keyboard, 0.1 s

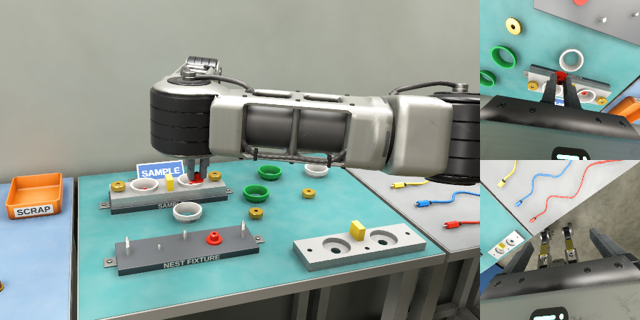R 598 212 774, 0 100 0, 100 0 -6, 110. L -70 396 804, -5 99 15, -93 0 -36, 15. Base. Camera 491, 2 41 91, 100 -4 0

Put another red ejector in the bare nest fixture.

L> a8 s22 x6
